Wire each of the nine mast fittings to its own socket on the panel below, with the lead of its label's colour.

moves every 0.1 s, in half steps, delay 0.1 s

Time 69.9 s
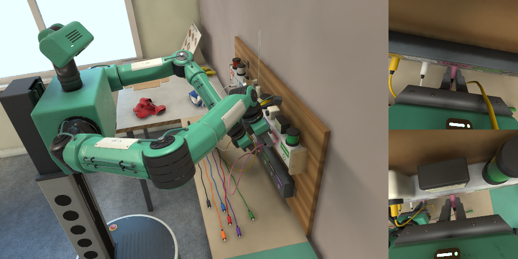C534 R554655459544590506516499401013e480599379 L548699500554584508515500401012e478620573

hold
hold
R517498506 L517496504e500490498
R511498505 L508496503
R506498503 L502496502
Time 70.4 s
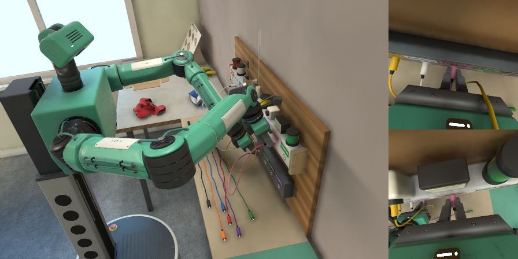C534 R554655459545589507516499401013e479599378 L548699500554584508515499401012e478619573

R503496504501498496512 L500496502499500494512
L500496502
R503496504501500496500
hold
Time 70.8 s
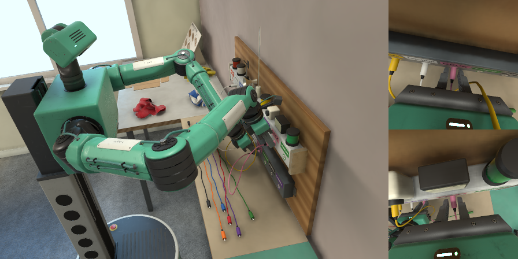C534 R555655459546589507516500401025e479599377 L549699501556583508515499401024e478618574

L492494499
R490490499 L488488500
R484486500 L482484498
R471478498500506500500e491482495 L463478497
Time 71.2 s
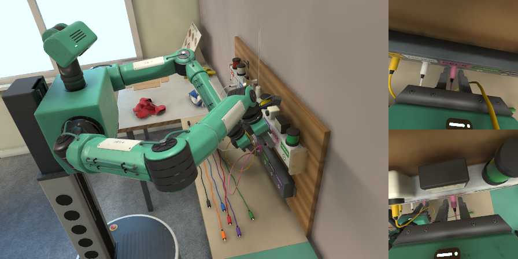C534 R553654459547588508516500401025e478598376 L547698500556582507515499401024e478617574

R457476494498514500500 L441476494500496500500
R442490486498524498500 L421486495500484500500
R435514479497532496500 L407500497500474500500e502492486
R436530472497536496500 L404510503500468500500e504498481
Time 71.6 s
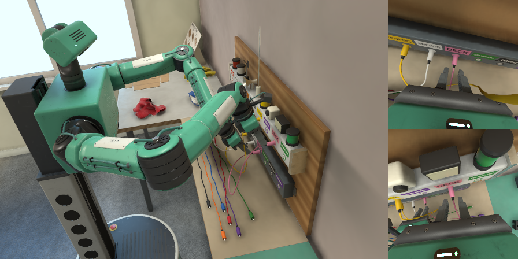C534 R543652457548588501503499400025e474595373 L534695499555582512523499403024e477614575

R439536470498536498500 L405514513500464502500e503508490
R441540468500536498500 L405518527500462502500e502516498
R443542467500538498500 L406518539500462500500e501514504
R447544465498538498500 L412516550500462500500
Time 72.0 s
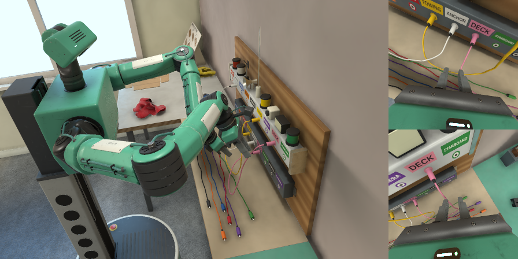C534 R531660449548587487475499403025e473597371 L513698503550583526547499412024e478615574

R451546464498536498500 L420516563500462500500
R453552466498536498500 L429518574500460502500
R457554467498536498500 L439516583500460502500e490514544
R461558469498536498500 L448514590500462502500
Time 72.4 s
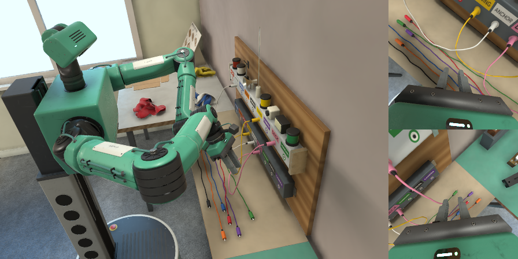C534 R520671442544586473450498414025e474601370 L497702517541583539570499429024e476619582

R466562470498536498500 L454514593500462502500
R470566474497536496500 L460516594500462500500e475516570
R479568479497536496500e523532519 L469512595502462500500e471508567
R486570484498538498500 L473512599502462500500e468506573
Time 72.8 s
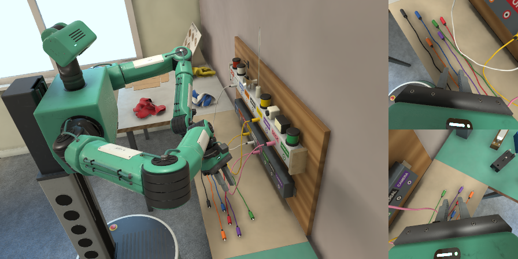C534 R514686435536584460428498431025e477608372 L488705537528583549587499451024e471622597

R493570491498536498500 L477512598500464500500e462510574
R502572498498536498500 L479516598500464502500e459512570
R514568502497536496500 L483516597500462502500e457510566
R527562508497536496500 L489518594500462500500e456508563
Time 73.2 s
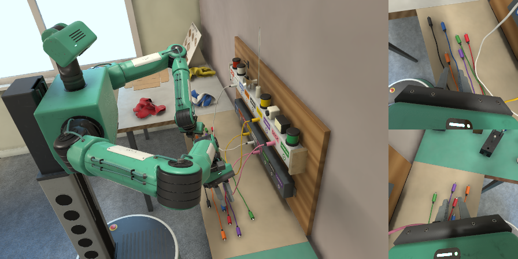C534 R514701433525583450412499453025e484617380 L484708558512583555597500478024e462623613

R538554511497536496500 L497520593502462500500
R550538513500530498500 L512520587502464500500
R556530513500522498500 L527522577500464500500
R556518513500512498500 L543516549500466500500
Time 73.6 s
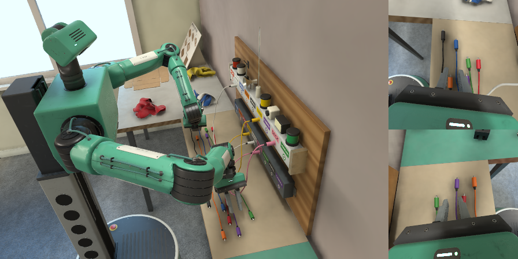C534 R524713435513582444403500477025e490624390 L485713577496582557600500506024e453626624

R550510509 L549512522502472500500e516512482
R535504505 L541506506502484500500e519502479
R518502502 L526502500500494498500
R506500501500500500500 L510498501500498498500
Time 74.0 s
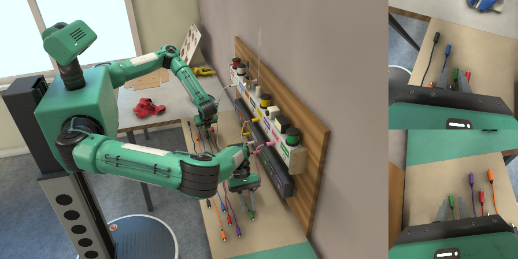C534 R533716437511582443402500480025e492627394 L494716583486582556597501523024e456627621

hold
R498498500 L498500500
hold
hold
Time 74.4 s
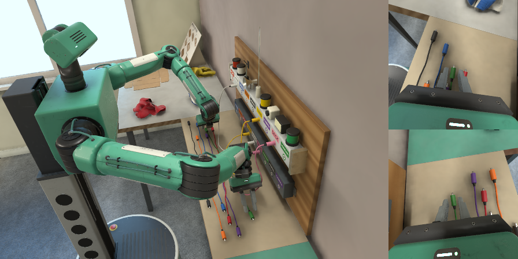C534 R534715438511582443402500480025e492627394 L495716583486582555597500524024e456627621

hold
R498498498 L498498498
L497498496
R500498498
hold
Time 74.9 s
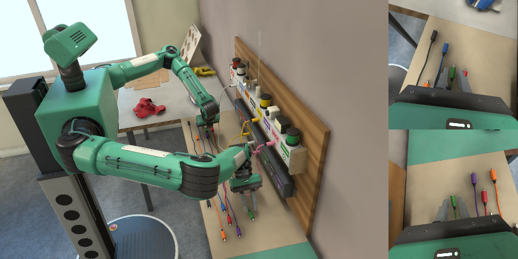C534 R534715437511582443402500480025e492627394 L495716582486582556597500524024e456627620

hold
hold
R498504498502500498500 L498506500500502500500
R497512496 L500514502500504500500
R497516494 L500518502
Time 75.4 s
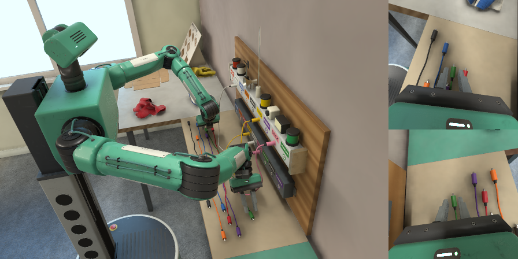C534 R534716437512582444402501480025e491627393 L495717582487582556597500523024e456628620

R497516496 L498516502
R498514498 L498514502
R498510500 L498510502500500500500
L498504500
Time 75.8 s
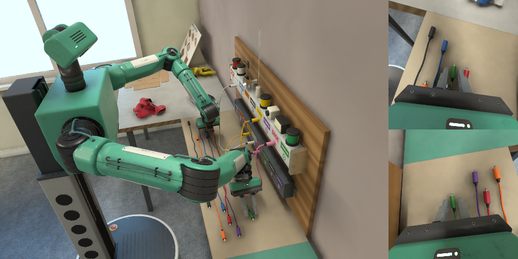C534 R534720436512582444402501480025e491629394 L496721583487582556598500522024e456630620

hold
R500498498500500500476 L498498498500500500476
hold
hold
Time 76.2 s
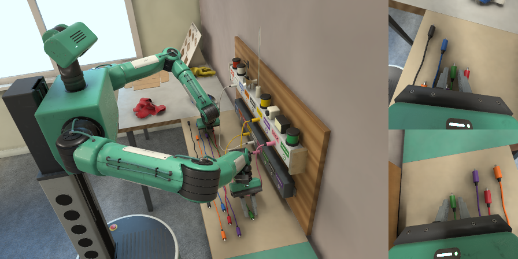C534 R534720436512582444402501480013e492629394 L495721583487582556598500522013e457630620

hold
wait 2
R496492501 L496488501
R494484499 L490476499500502500500
R488474498 L469466494500508500500
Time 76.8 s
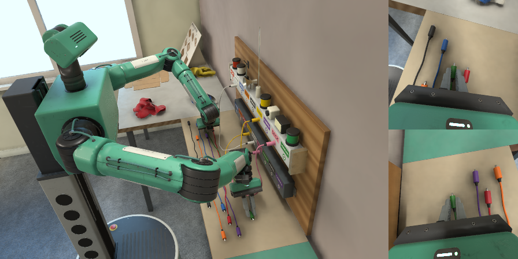C534 R534719436512582444402501480013e491628393 L495720583487582556598500522012e456629621

R477470497500496500500 L447462485500516500500e488474516
R463472495500486500500 L448462459500526500500
R452476490500478500500 L460466429500532500500
R450478491500474500500 L477470408500536500500
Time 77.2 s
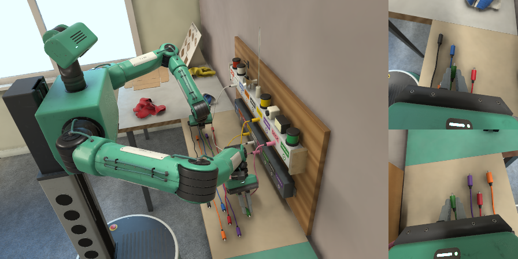C534 R528714435516582445404501473013e489624387 L486712576496582557600500507012e456625621

R454476490500470500500 L492474400500536500500e550488435
R463464493500470500500 L500478397500536500500
R473454496498470500500 L504480397500536500500
R488448498498470500500 L508484398500536500500
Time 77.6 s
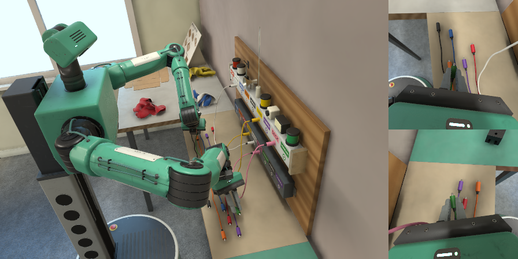C534 R519707434528582450412501452013e484619380 L484707555512582556598500479012e466623606

R500444500500468500500 L512484397500536500500e542490420
R510442501500468500500 L514486395500538500500e537492416
R516444502498470500500e479466477 L514486395500538500500e533494419
R523444505498470500500e481464482 L518488397500536500500e529494415
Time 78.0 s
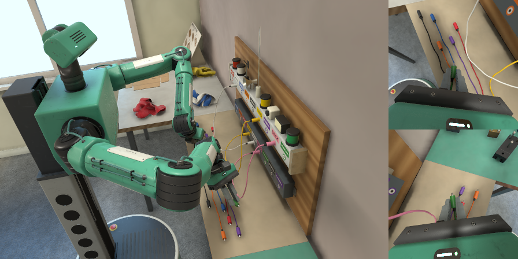C534 R520696433539582458426501433013e479612373 L487704532527582551588501453012e475622587

R527444506500468500500e479468481 L520488396498536500500e521492420
R527450506500468500500 L522492398498536500500e516496427
R529450506500470500500 L526490398498536498500e513494430
R531448508500470498500 L533490399500538498500e510494426
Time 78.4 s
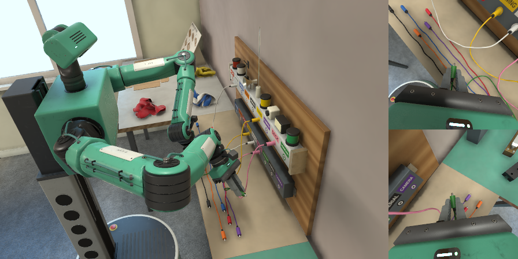C534 R526685434548582468444500417013e474606368 L492702509539582541572501431012e479620570

R531448508500468498500 L539490400500538498500e507494434
R531450508500468500500 L544492405498538500500e504500439
R531452508500470500500 L552492410498536500500e501498449
R533450508500470500500 L566490422498536500500e500498458
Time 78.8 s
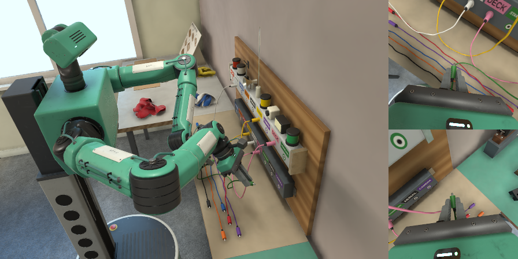C534 R534674435554582480465500406013e469602364 L501700487549582529550500413012e480619556

R533452506500468500500 L578492437500538498500e499496478
R533450508500468498500 L592492467498538498500e500500500
R531452508500470498500 L600496494498534500500e501504520
R533450508500470500500 L605496516498524500500e501508524
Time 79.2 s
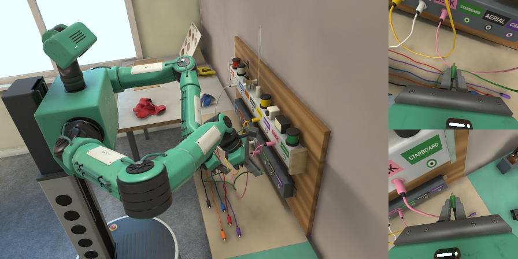C534 R541664436558581493488500401013e465600361 L519699475555582514525500403012e480618554

R533456508500468500500 L600498523500514498500e500514518
R531466506500470498500 L586498527e501510506
R527474504500474498500 L568496527
R519486506500484500500 L542496527
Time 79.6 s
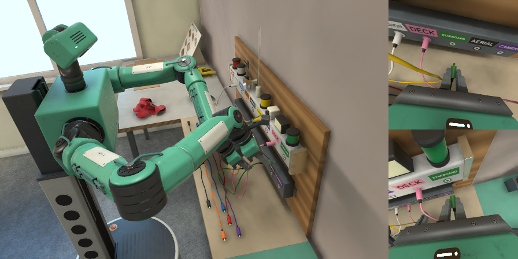C534 R549656438558581506510500401013e463599359 L540699479556582509516500401012e480620557

R513494504500492500500 L521498523
R505498505
L499498506
hold
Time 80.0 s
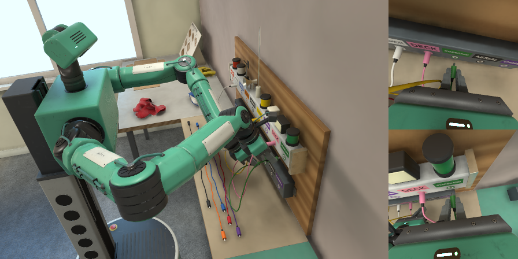C534 R552655438557581509516500401013e463599360 L545699482557582509516499401012e480620558

L498498502
hold
hold
L497498505
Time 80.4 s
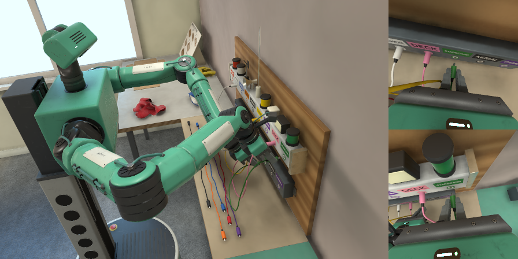C534 R552655438558581509516500401013e463599360 L545699482557582509516500401012e480620558

R497496505
hold
L498498502
hold
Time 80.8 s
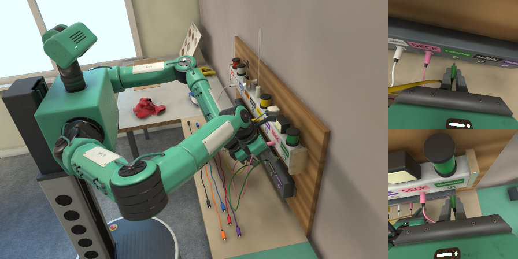C534 R552655438557581509516500401013e463599360 L544699482557582509516500401012e480620559

hold
R502498502 L505498503
R508498503498502502500 L512500502498502502500
R511498505 L514500502
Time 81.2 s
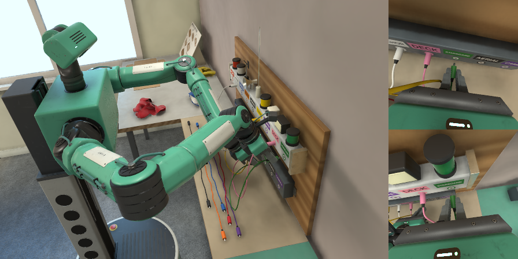C534 R553655438557582509516500401013e464599361 L546699482556582508515499401012e480621559

R511498505500500500500 L513498504
R510498503 L510498503500500498500
R508496503 L510496503
R513496504 L513496504
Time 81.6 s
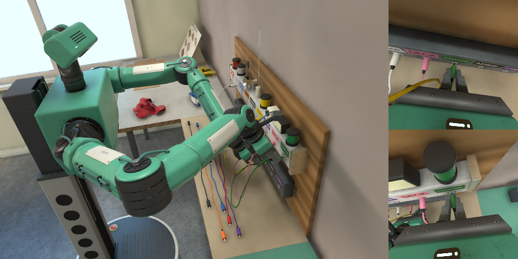C534 R555655439557582509516500401013e466599362 L549699483556582508515499401012e480622558

R517496506 L517496506
R523496505 L523498507
R525498505 L525498507
R523498505 L523498507
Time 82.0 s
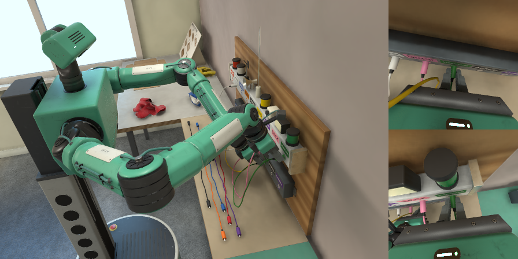C534 R557655439555583509516500401013e468599364 L551699483555583508515499401012e480623557

R523498505 L525498507
hold
R523498505
hold
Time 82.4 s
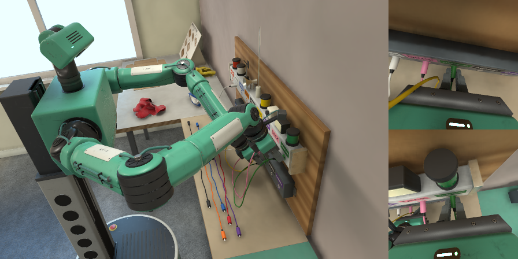C534 R557655439555583509515500401013e468599365 L551699483554583508515500401012e480624557

hold
R517498504 L515498506e500494500
R508498503 L507498505e500492502
R504498501 L503498504e500490500
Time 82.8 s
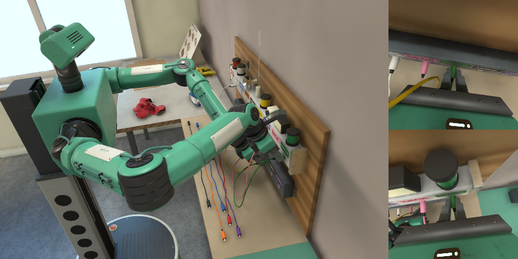C534 R557655439555583509516500401013e468599364 L551699483555583508515499401012e480623557

R502498502499500496512 L501498504500500498512e500498500
L501498504e500498498
Le500500498
hold
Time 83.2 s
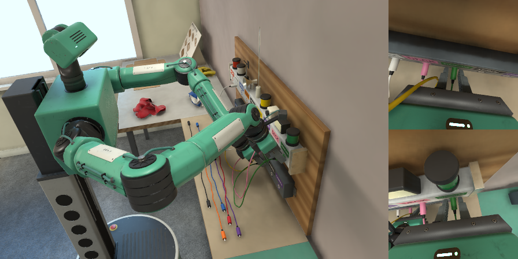C534 R559655440556582508516499401025e468599364 L552700484555583508515499401024e480622558

R492494501 L492494499
R490492501 L488488500
R486486500 L480480499
R475476497500504500500 L463466495
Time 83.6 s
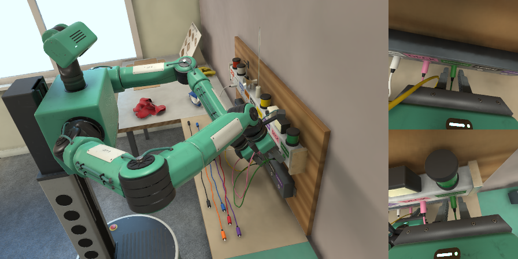C534 R557654439557582509516500401025e467598363 L549697483556583508515499401024e480620558

R465472495500512500500 L442454492500498500500
R451486495500522500500 L422452490500490500500e496462503
R441506496500528500500e492490497 L406460495500482500500e495464497
R439522496500532500500 L400476506500474500500e497478494
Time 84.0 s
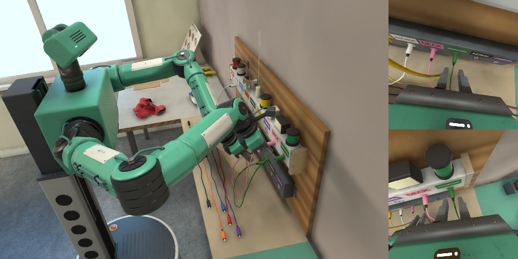C534 R547652438557582501501500400025e463596361 L533688481555583512522499402024e479612560

R443530498500534500500 L398488522500468500500e498484498
R447538497500534500500 L401500544500464500500e499494508
R449542497500532500500 L407506561500462500500e499500520
R449544497500532500500 L417510574500462502500e498506531
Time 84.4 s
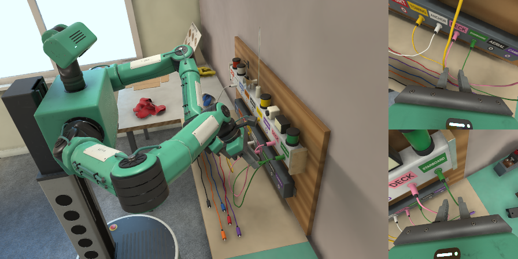C534 R536660437556582487476500403025e465596362 L513688489551582525546499411024e478609563

R451546497500534502500 L424512583500462502500e496504545
R453546498500534502500 L434514592500462502500e495508551
R455548498500534500500 L441514597500462500500e492508560
R457550496498534500500 L447516600500462500500e489510566
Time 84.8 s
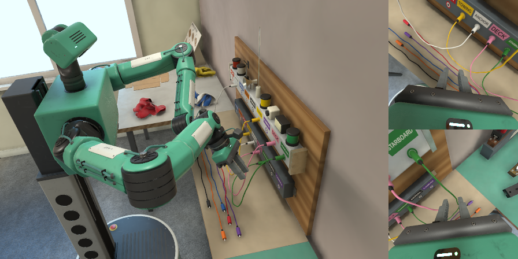C534 R526670436551582473452501412025e470598366 L499690508542583538568499427024e477610574

R459552495498532500500 L452516603500462502500e485514569
R459552497500532500500 L457518603502462502500e483516571
R461552495500534500500 L462518604502464502500e478516576
R463554495500534500500 L466520606500464500500e472516576
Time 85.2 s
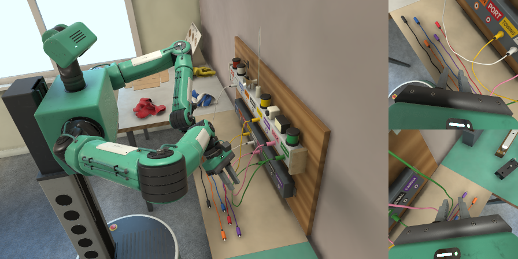C534 R518682435542582461432500427025e476603372 L490694530529582548586500448024e473613590

R463554497500534500500 L470520605500464500500e467514581
R463556497500532500500 L474524604500464500500e464514576
R467556494500532500500 L480526602500464500500
R469556494500534500500 L488528603502464502500
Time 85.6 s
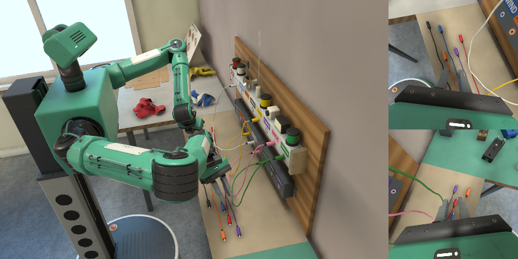C534 R511695434532582452416500446025e481610377 L485699553516583554596499473024e465616607

R469558496500534500500 L494532602502464502500
R473560496500532500500 L505538596500464500500e461520554
R479558497500532500500 L518542588500464500500
R496550499500534500500 L538544574500470500500
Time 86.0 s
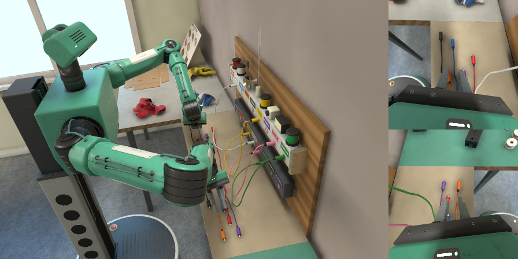C534 R505708433518582445405500469025e485619381 L486708574499582557600500500024e456620620

R514542502500532500500 L558542557500480500500
R529526504500530500500 L567530535502490500500
R533512504502528500500 L565516517e519512479
R527504504502520500500 L547508506e517504479
